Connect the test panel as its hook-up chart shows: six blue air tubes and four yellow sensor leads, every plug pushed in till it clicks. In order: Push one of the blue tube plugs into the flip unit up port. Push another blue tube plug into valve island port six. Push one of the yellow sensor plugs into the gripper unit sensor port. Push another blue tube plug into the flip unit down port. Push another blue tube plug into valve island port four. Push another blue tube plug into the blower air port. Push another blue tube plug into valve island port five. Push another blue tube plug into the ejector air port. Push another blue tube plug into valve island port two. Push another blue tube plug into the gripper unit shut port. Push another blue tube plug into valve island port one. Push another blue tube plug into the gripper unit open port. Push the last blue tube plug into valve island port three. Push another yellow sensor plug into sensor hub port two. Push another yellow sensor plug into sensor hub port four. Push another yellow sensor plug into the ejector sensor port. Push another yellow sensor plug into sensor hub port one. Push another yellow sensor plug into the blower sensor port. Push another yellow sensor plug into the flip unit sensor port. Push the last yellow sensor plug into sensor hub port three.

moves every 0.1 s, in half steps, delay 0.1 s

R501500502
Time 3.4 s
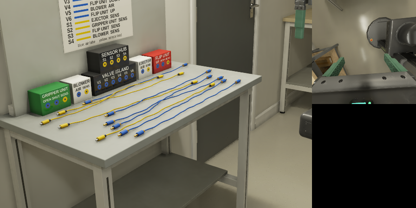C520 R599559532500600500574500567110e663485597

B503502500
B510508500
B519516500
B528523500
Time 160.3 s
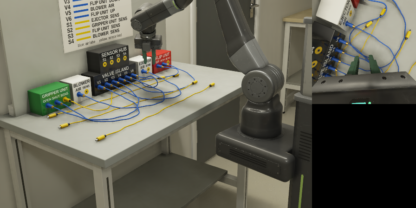C520 R490619705503595531597505477026e544519630

R531500538499536503500
R528500537499538503500
R530504536498538501500
R529506539498538501500
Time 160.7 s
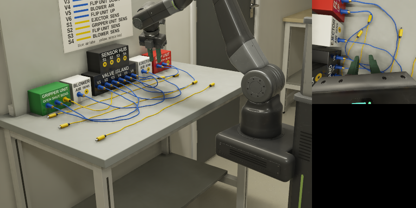C520 R496620713509595529587506451026e543521635

R526508538501538502500
R523514537501538502500
R521516537499536503500
R517522539500536504500
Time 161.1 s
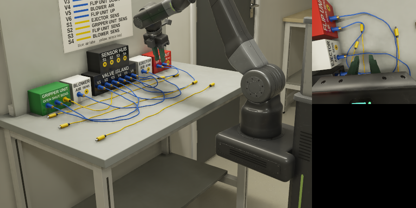C520 R501622722516596524569507428026e541524642

R512528537502538503500
R506538535501536502500
R499544535501532502500
R493544529501522502500
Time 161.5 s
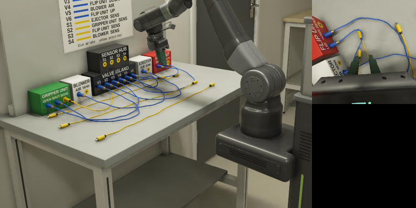C520 R503628730520596519547508412026e538531650

R490538519501510502500
R493522508
hold
R502498499
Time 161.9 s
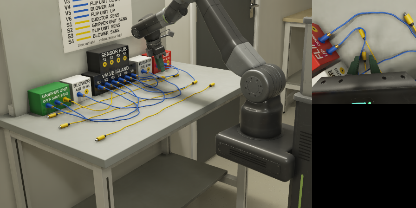C520 R502636735521596517537509408026e534537656

hold
R502500499500500500492
R502504499
R502512499
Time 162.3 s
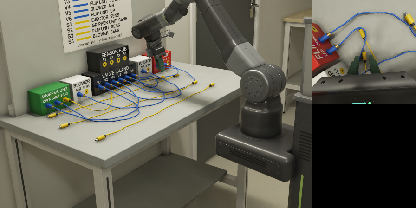C520 R502637735521596518538509408026e534537656

R500520500
R500526500
R500532500
R500536500
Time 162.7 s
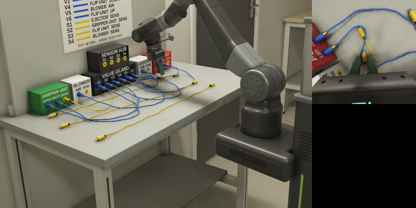C520 R502642735521596518538509408018e533539657

R500526500
R500512500
R500504500
hold
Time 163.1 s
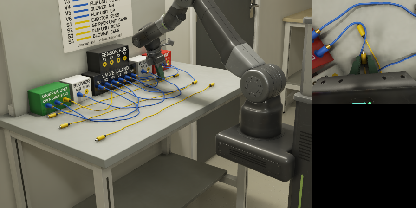C520 R501646735521596518538509408018e531541659

hold
R502500499500500500482
hold
hold
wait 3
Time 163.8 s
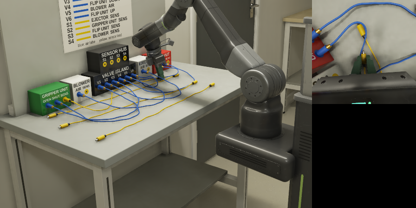C520 R501646736521596518538509408013e531542659

R502498496
R510486490
R520470479
R543460462500496500500
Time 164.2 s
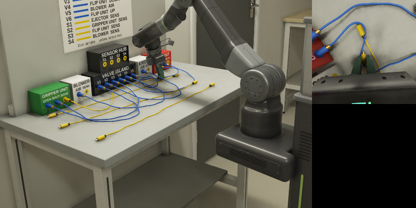C520 R502646735521596518538509408012e532541658

R559460446500488500500
R564466434498478501500
R557470431497470499500
R548474431499464498500
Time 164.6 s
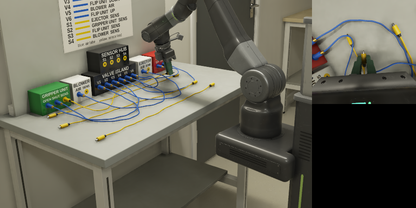C520 R513638724519596519546509412012e541528649

R542476432499462498500
R537478431497464499500
R533480428496464498500
R527482425498464497500
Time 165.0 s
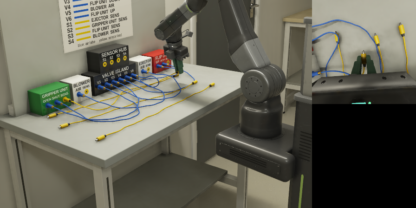C520 R522633710514596523568508427012e552518636

R519482425499462498500
R514482423497462499500
R510484421497464499500
R505486419499464498500
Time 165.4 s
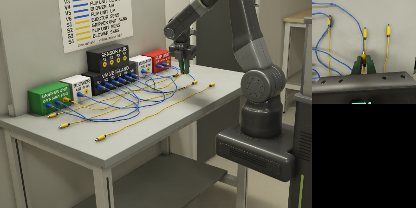C520 R527629694508596525586506449012e561511623

R500486419499462498500
R487484425499462498500
R473484432497464499500
R453484449497464499500
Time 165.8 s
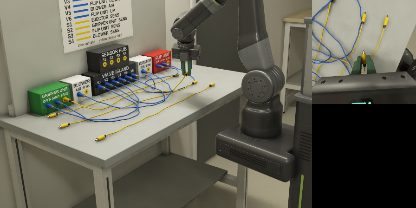C520 R526626677502596527597505475012e570507612

R435482470499464498500
R424484492499462498500
R423488507500462500500
R423488518500464500500
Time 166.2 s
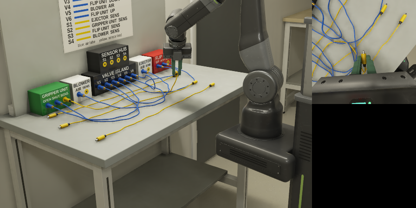C520 R514623670497596526600503502012e570507609

R424488525500464500500
R425490526499462498500
R427490525500462500500
R427490525500464500500
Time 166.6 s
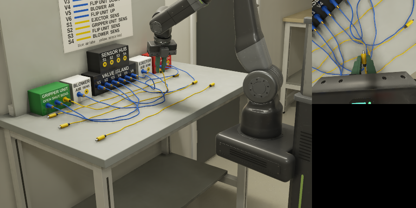C520 R497620674491597524596502529012e560509614

R428488527502464499500
R426490528502462499500
R427490530500462500500
R426490532500464500500
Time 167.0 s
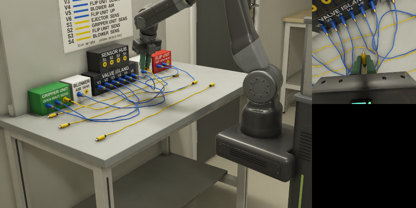C520 R481618680485597521584501555012e551513619

R424490536502464499500
R424494545503470501500
R428496552501480502500
R443498546501490502500
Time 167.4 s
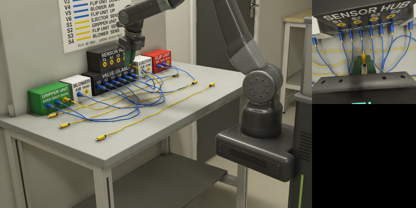C520 R464617688481597517567500574012e540520625

R460498532
R481496515
hold
R503498501
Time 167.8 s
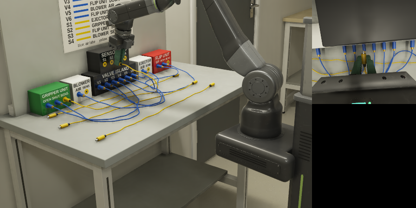C520 R455617696480597516564500577012e532525631

hold
hold
hold
R492498507
R483498514500498500500
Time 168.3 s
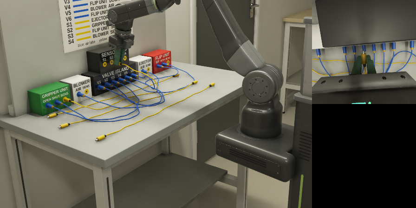C520 R455617696480597517564500577012e532525631

R480498518
R484498516
R483498514
R480498518
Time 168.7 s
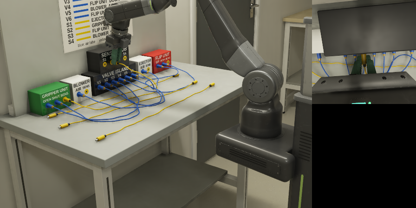C520 R451617699480597516563500578012e529528633

R481498515
R489498509
R497498502
R503498498
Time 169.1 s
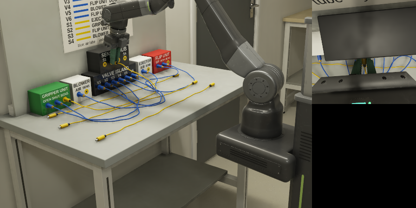C520 R450617700482597515563500577012e527530634

R505498497
hold
hold
hold
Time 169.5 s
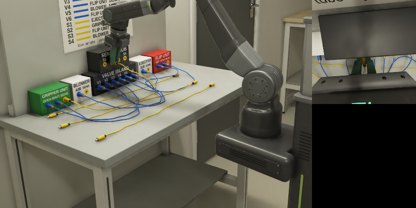C520 R450617700480597517563500577012e528529634

R505498497500500500514
hold
hold
hold
R503494498
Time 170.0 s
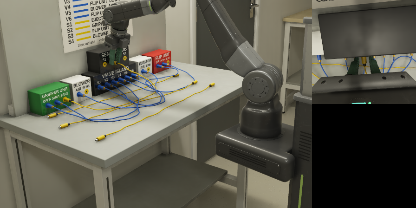C520 R450617699480597517563500577026e529528633

R513486490
R530472481
R554458474500504500500
R574452472501512502500
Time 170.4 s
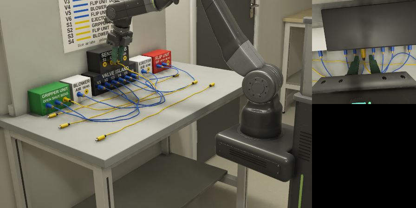C520 R455613697480597517563500577026e532526631

R585456479501522502500
R587466487501532502500
R587478499503536501500
R587486504503536501500
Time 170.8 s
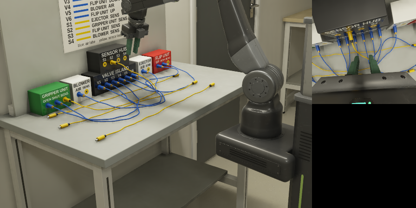C520 R472605693482596521577500564026e546516624

R586492509504538502500
R586494513504538502500
R585496516503538501500
R586498518503538501500
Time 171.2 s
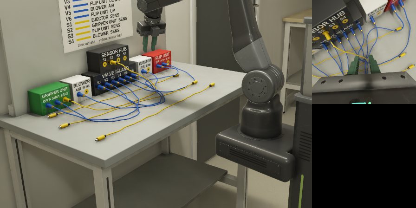C520 R490603696487595528591501541026e557511620

R585500516504536500500
R585500516504536500500
R585498516504538500500
R583498517504538500500
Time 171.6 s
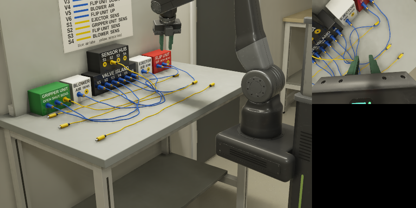C520 R509603700495594533599501514026e565509617

R583500517503538498500
R583504517503538498500
R582514518503536498500
R577526518504536500500
